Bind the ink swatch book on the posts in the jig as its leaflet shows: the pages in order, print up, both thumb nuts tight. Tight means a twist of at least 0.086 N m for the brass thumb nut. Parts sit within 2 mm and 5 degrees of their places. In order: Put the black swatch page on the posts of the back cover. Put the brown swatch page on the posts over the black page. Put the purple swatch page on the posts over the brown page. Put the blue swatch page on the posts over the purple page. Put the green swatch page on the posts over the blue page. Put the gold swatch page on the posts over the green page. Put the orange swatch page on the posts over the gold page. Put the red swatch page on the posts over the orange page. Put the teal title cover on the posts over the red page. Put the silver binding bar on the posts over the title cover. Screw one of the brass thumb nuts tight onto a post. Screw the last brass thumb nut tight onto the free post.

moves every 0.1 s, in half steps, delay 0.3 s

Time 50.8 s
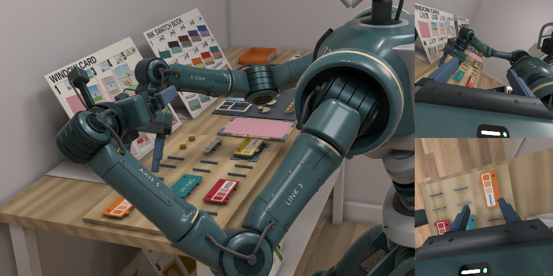C523 R453647554484589457407500536065e526619616 L468592509530508595591467474110e507637452

R491532495
R496520502
R499508502
hold
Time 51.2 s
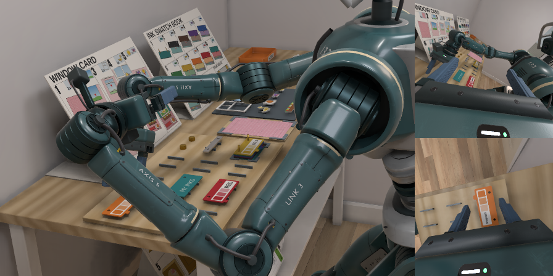C523 R446653547484589456407501536065e523613602 L468592509530508595591467474110e507637452

hold
hold
hold
R500510500
R500522500
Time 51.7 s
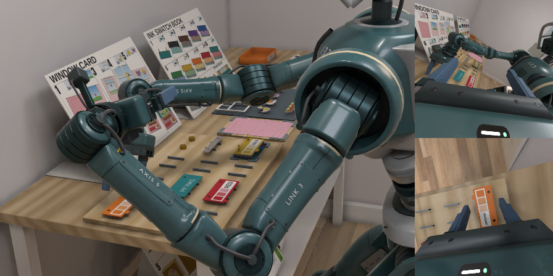C523 R446655547483588456407500536065e523615602 L468592509530508595591467474110e507637452

R500528500
R498526499
R498520499
R501514498500502500476
R502508501
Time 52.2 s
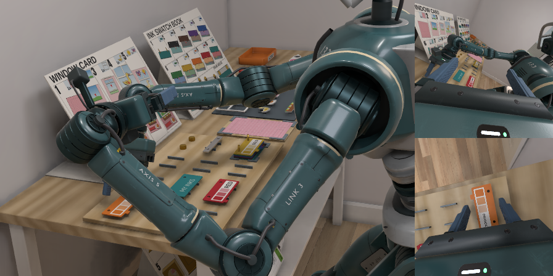C523 R446659547483588456407500536065e523616602 L468592509530508595591467474110e507637452

hold
hold
hold
hold
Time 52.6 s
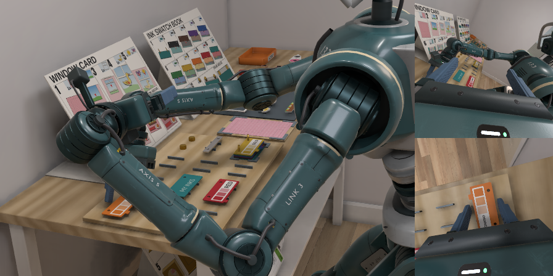C523 R446662547483588456407500537059e524617601 L468592509530508595591467474110e507637452

hold
R500480500500500500504
R500458503e496490505
R507436508e498488516
R518430516
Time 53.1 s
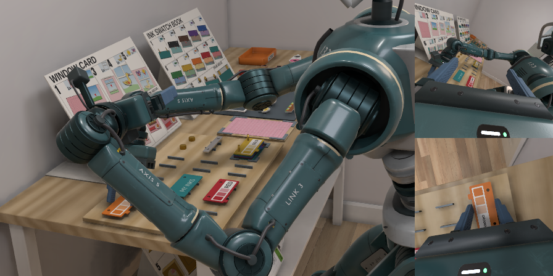C523 R446662547483588456407500537048e524617601 L468592509530508595591467474110e507637452

R541446539
R563474562
R576494574
R578500576
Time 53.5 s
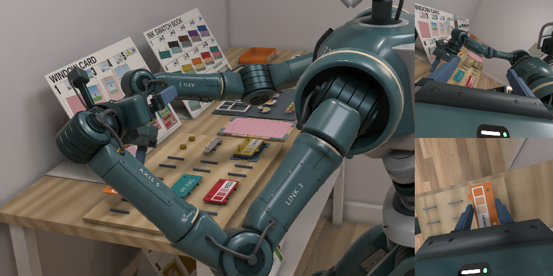C523 R448648550482588456407500537048e523615605 L468592509530508595591467474110e507637452

R579502574e553544582
R579502574e558540575
R580502577e562532573
R580502577
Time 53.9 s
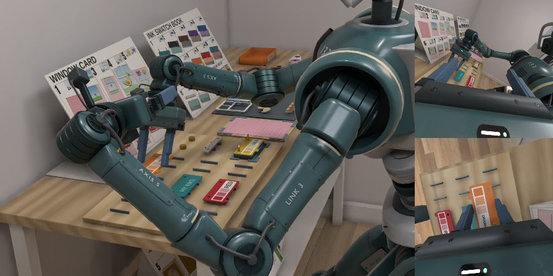C523 R464646565482588456407499537048e531624625 L468592509530508595591467474110e507637452

R578502576
R579502574
R579502574
R578502576
